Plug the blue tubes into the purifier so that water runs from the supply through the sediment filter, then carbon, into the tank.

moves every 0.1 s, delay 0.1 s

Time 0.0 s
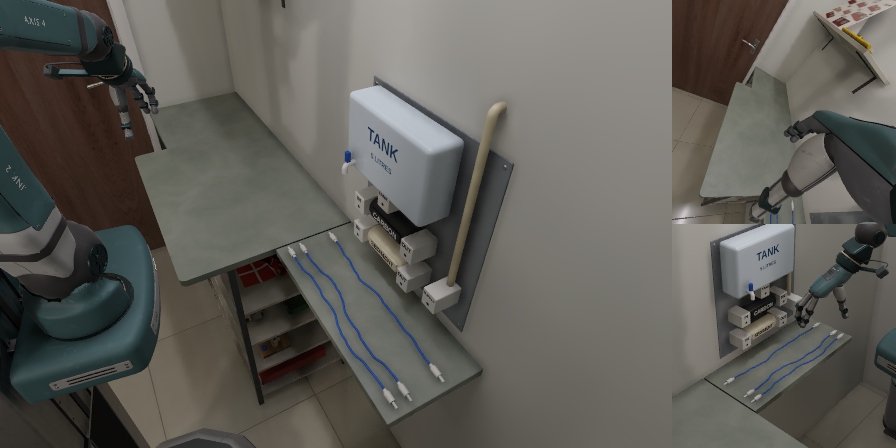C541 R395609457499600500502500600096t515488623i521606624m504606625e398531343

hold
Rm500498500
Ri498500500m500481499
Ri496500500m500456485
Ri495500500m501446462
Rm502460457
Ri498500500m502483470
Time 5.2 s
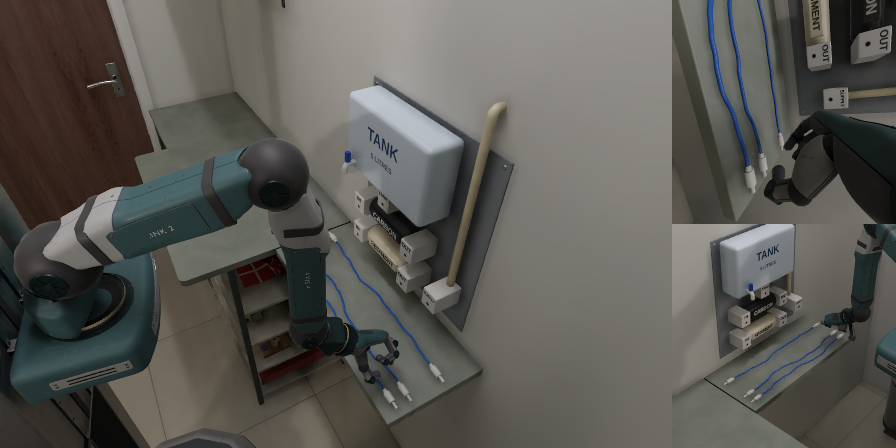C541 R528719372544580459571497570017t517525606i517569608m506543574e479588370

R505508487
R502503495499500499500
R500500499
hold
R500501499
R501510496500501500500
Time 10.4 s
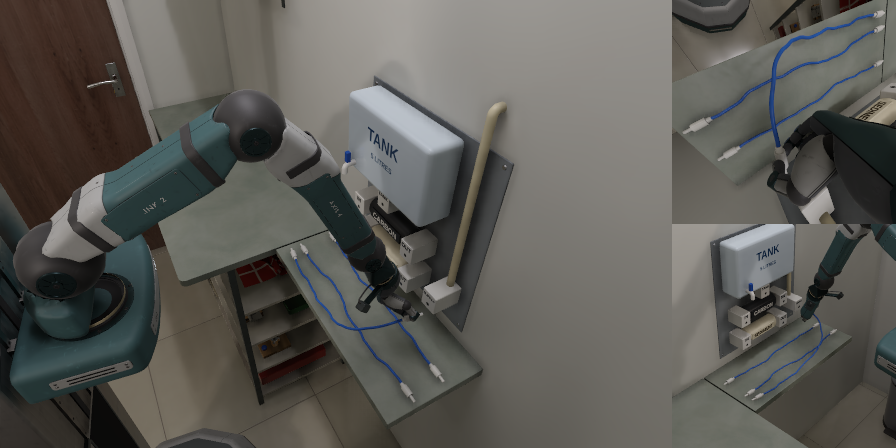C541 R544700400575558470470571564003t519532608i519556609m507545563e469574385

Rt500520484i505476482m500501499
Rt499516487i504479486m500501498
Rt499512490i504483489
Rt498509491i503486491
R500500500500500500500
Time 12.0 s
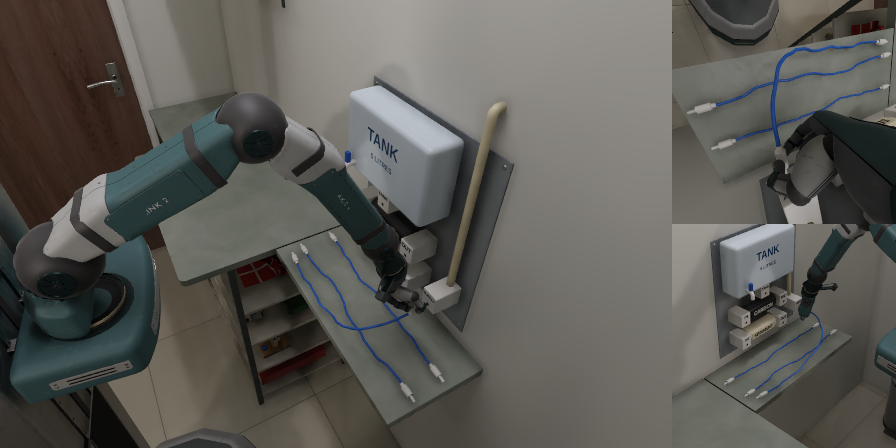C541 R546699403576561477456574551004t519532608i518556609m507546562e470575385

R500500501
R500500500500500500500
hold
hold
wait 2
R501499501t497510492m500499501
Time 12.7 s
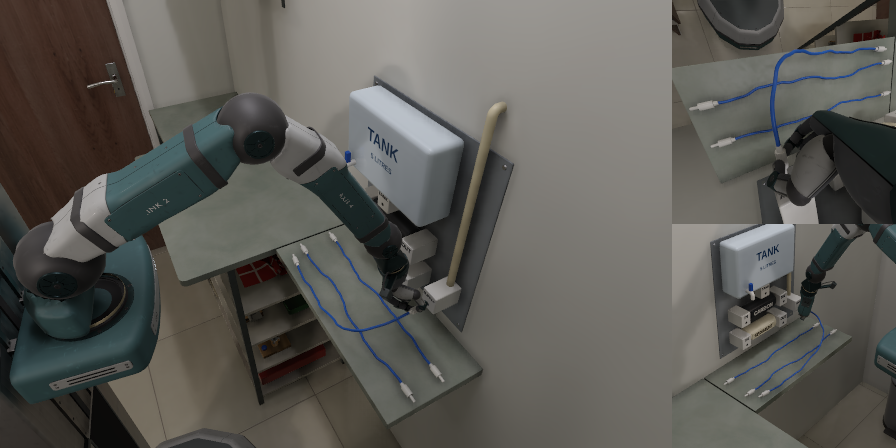C541 R546699403576562478454574549004t519532608i518557609m507546562e470575386

R503499501
R503499501
R503500501
R503500502
R503500502
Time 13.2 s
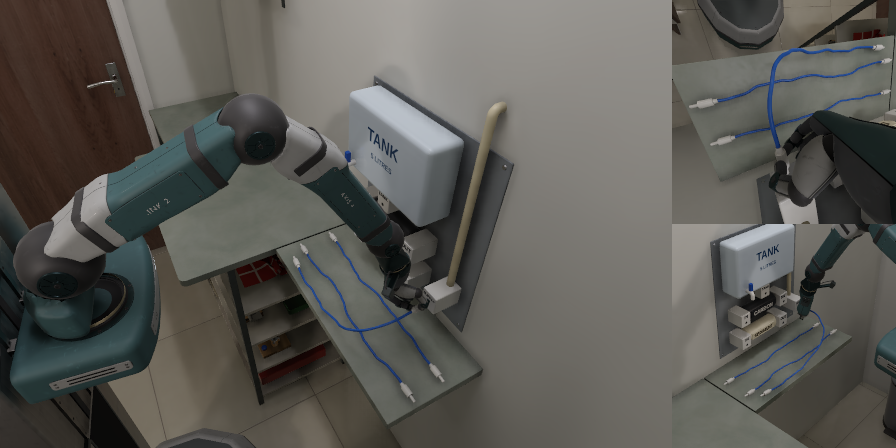C541 R547699404575562477454574549004t517532607i518557609m507545563e470576386

Rt500510491i504483490
Rt500513490i504481488
Rt501516488i505479485
Rt501518486i505477483
Rt502522483i506474479
R501500501t502523482i506473478
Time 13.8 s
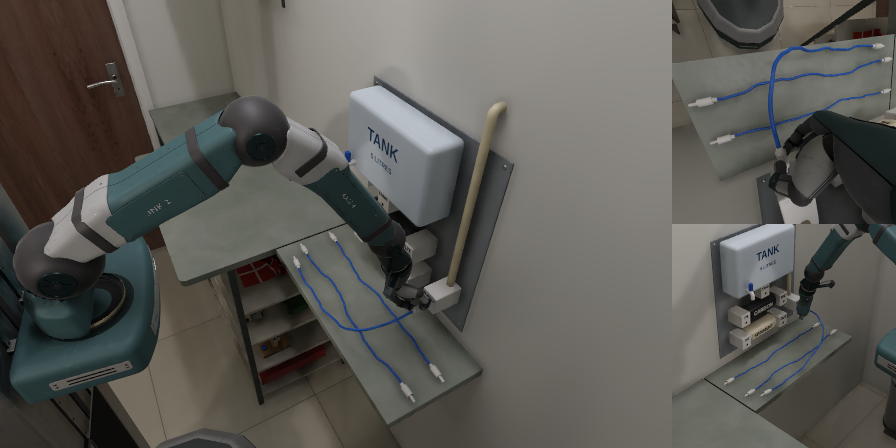C541 R548699404575562477454574549004t517532607i519557609m507545563e470576386

R502500501
R505500503
R508499504
R510499506
R512499506500499500500
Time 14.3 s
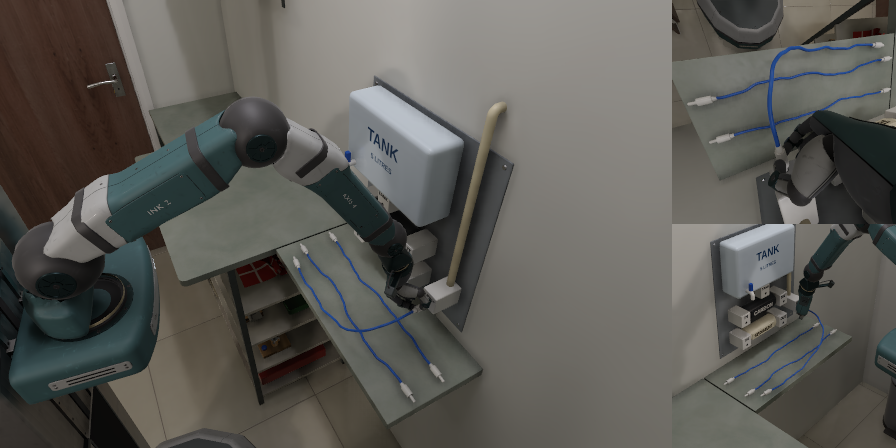C541 R549699405575562477454574549003t519533607i519557609m507545563e471578386

R512497506
R512497506i506473479
R512497506t501521484i506473478
hold
hold
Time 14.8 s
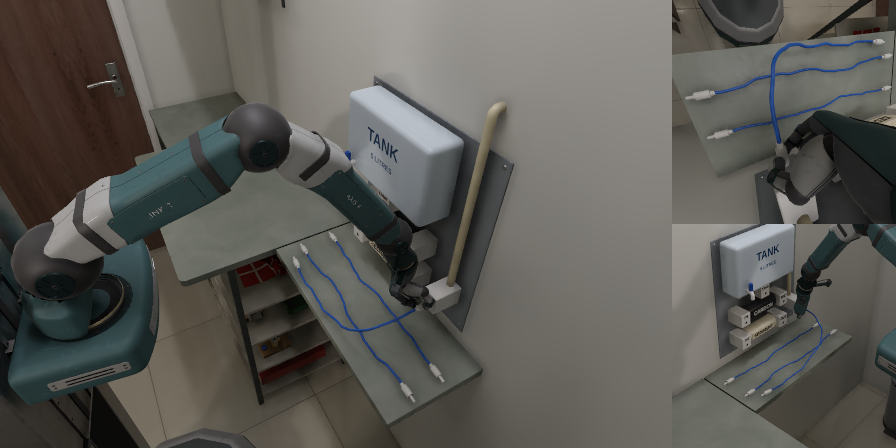C541 R551700406575562478453574549002t522535606i519557609m507545563e472580387

hold
R507496503
R506496503t499518487i506476481
R503496501t498515490i505479485
R501497500t498511492i504482488
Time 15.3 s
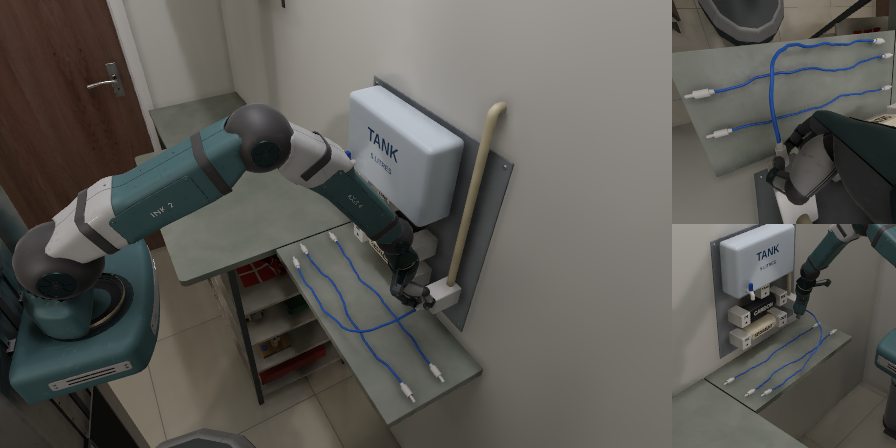C541 R551700406575562478453574548002t522535606i518557609m507545563e471579387

R498498499t498509493i504483489
R497498498t497508494i503484490
Rt498508494i503485491
Rt498507495i503486492
Ri502487492
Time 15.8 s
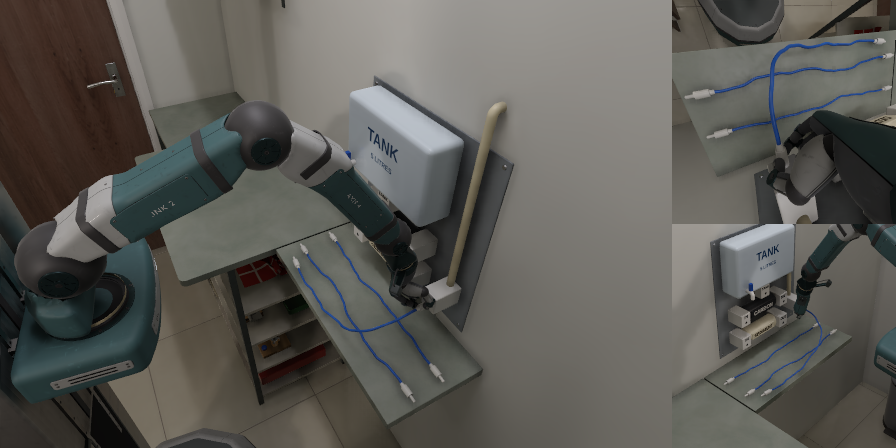C541 R551700406576562478454574549003t521533607i519557609m507545563e471579386

Rt499507495
Rt499504497i501492496
R500498500t500501500i500499500
Rt500498500i500502500
Rt501495501i500503499
Rt499491499i499510498m500499502
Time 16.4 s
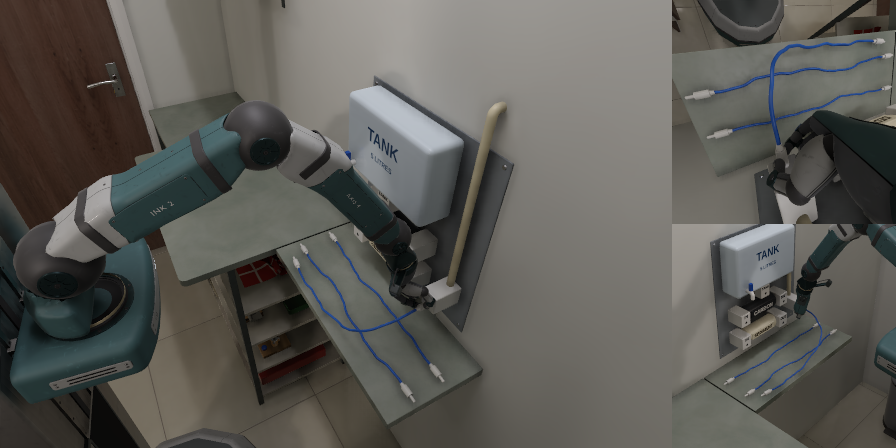C541 R551699406576562478454574549007t520531607i518560610m507545563e471579386

Rt498493499i499512497m500499506
R498498502501503500500t497496500i499508498m500498507
R493493506504508500500t498499500i500502500m500499507
R485488512507514499500t498500500m500500505
R476483520512521499500m500501504
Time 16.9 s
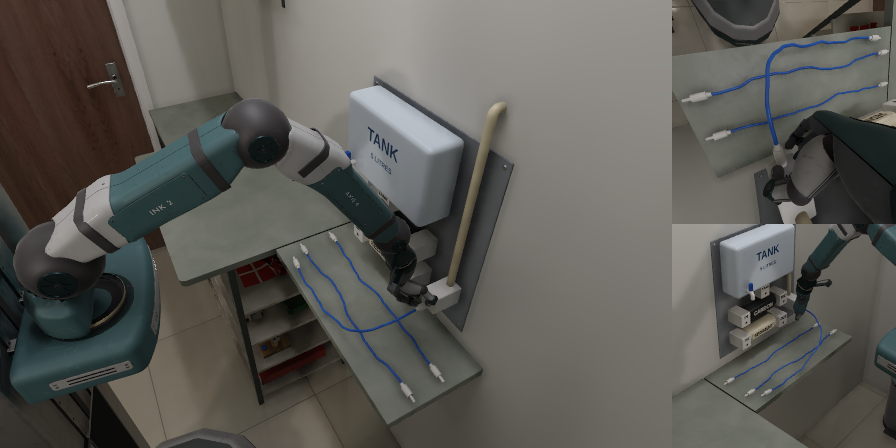C541 R549698407574562474458572555017t518524607i517570608m507543571e469575387

R468482528516527500500i500499500
R461486534518529501500
R457493537520529502500
R455500537521529503500
R454506535522528504500
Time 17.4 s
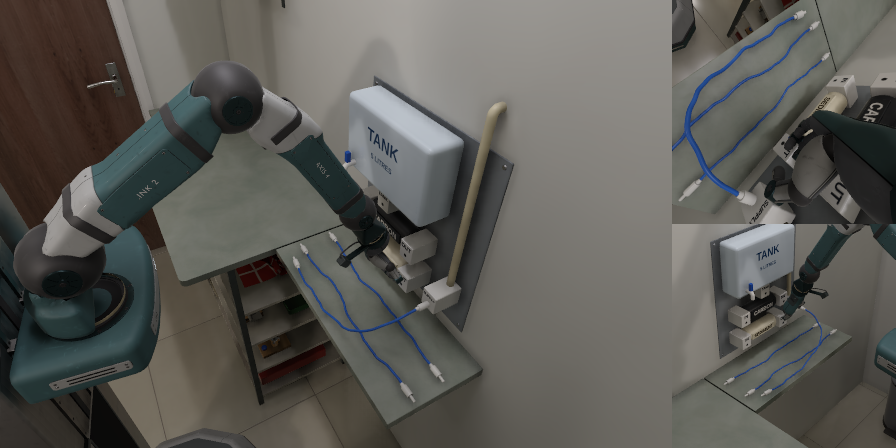C541 R529691422557573463493549587017t517524606i517569608m507543574e459565394

R454511534523528505500
R455516532524527506500
R456520530524527508500
R457523528524526509500
R459525526524525510500
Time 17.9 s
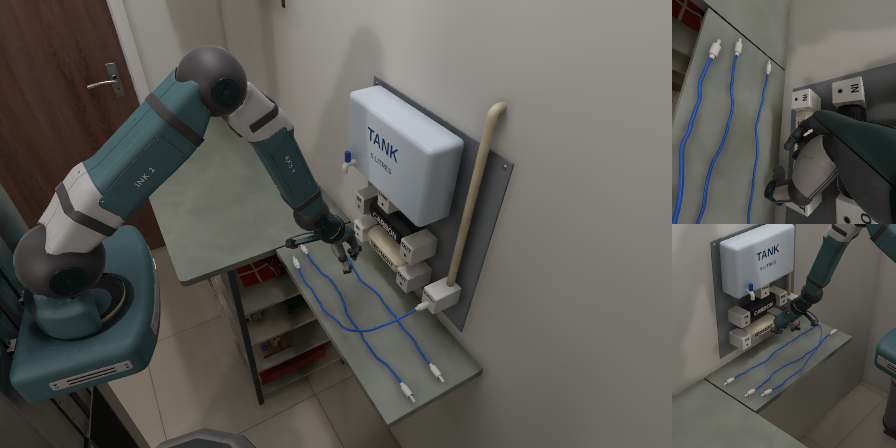C541 R505700439531592476537512592017t517524606i517569608m507544574e454566404

R461525523525525511500
R464525520525524512500
R467524518525524513500
R471523516524523514500
R475521513524523514500
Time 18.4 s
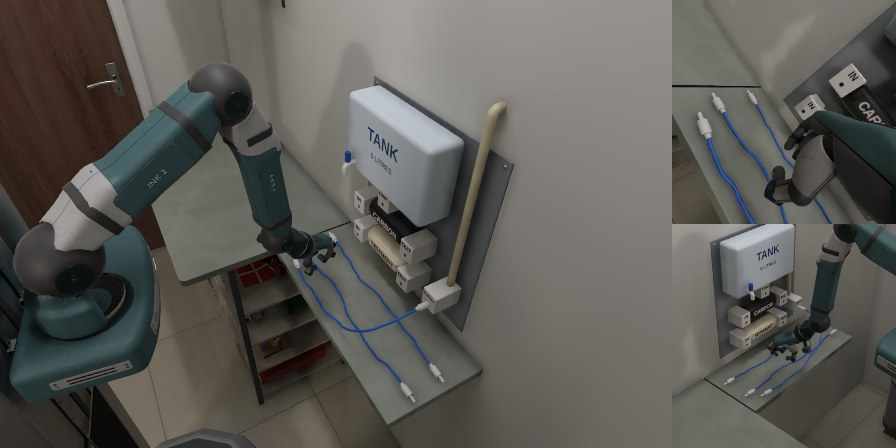C541 R486713451507599511574488566017t517524606i517569608m507544574e453579415

R479518511525522515500
R483515509524522515500
R487512508524521515500
R491509507521518514500
R495506505517514512500
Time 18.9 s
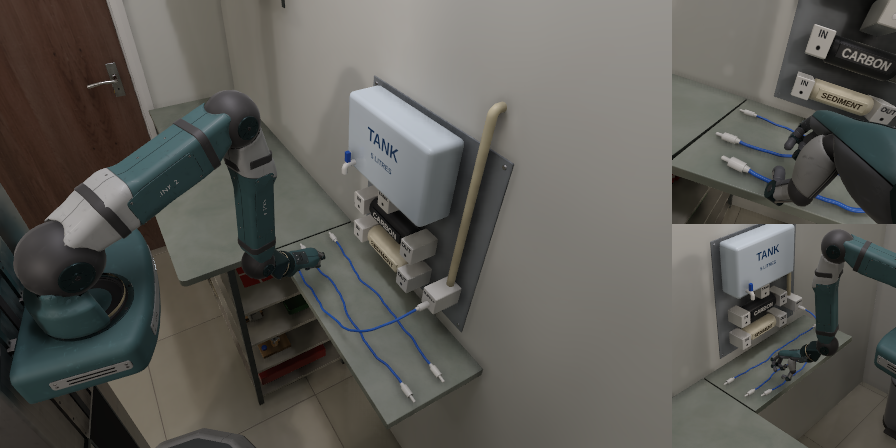C541 R476721458494585552596491527017t517524606i517569608m507544574e454593421

R498504503511510508500
hold
R500501500501501501500
R500500500
hold
R499502502
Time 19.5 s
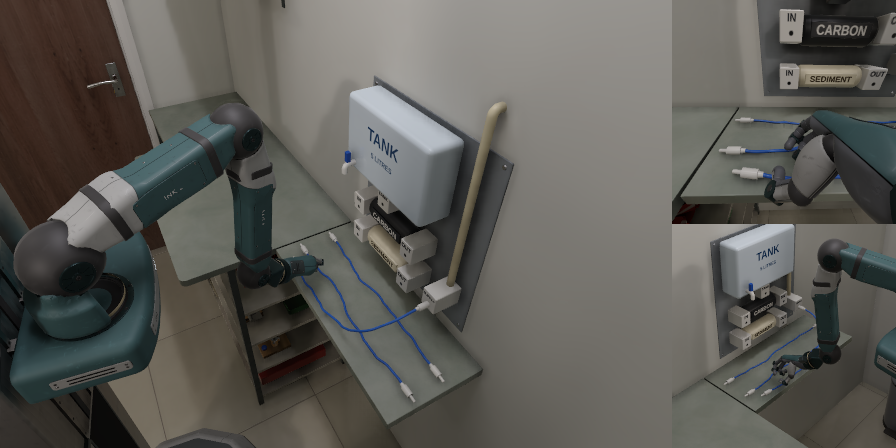C541 R475722459492577564599498515017t517524606i517569608m507544574e454596422

R496508507500498500500
R494513511500497500500t500502499i500498499
R495517512500497500500t501509497i501491496m500500498
R496519508t501505500i501495500m499500500
R498517504m500500501
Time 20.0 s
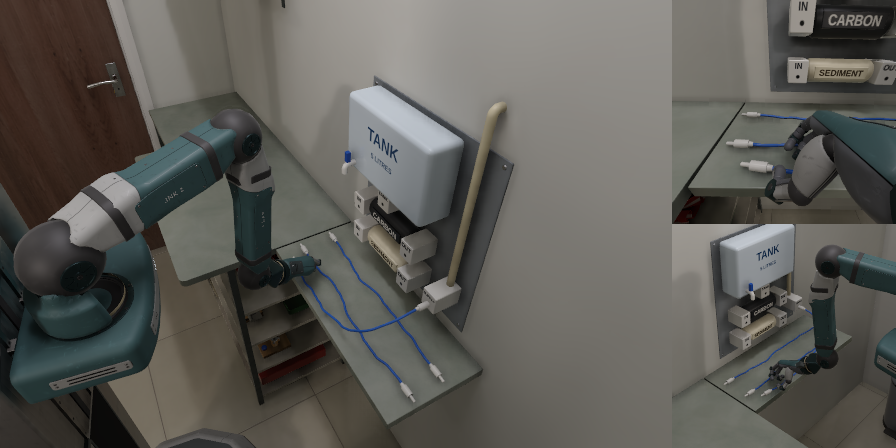C541 R473728464490577563598498518010t517529605i518564606m507544573e452603425

R499512501t500502500i500497500m500500501
R500506500t500499501i500500501
Rt500503498i501494498m500500499
Rt500499501i500502501m500500501
Rt500504501i500496501m500500501
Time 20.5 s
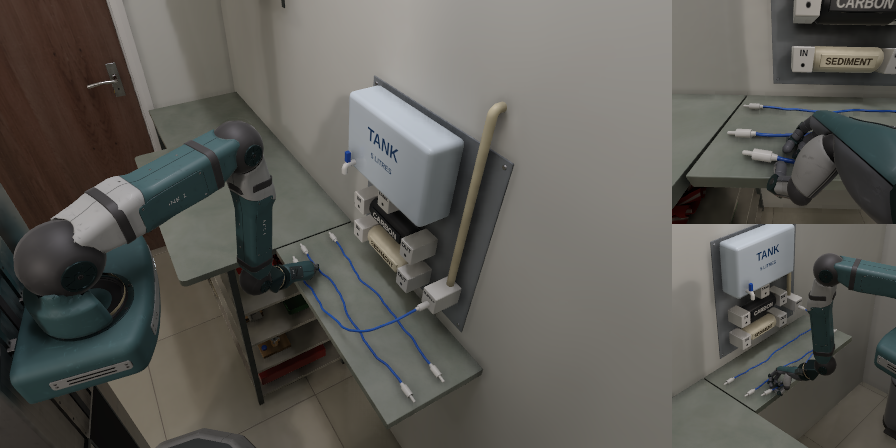C541 R472732464490577563598498518005t518532605i518560606m506543573e452607426

Ri500497501
Rt500504500i500495500
Rt500503500i501495500
Rt500503500i501495500
Rt500498500i501495500
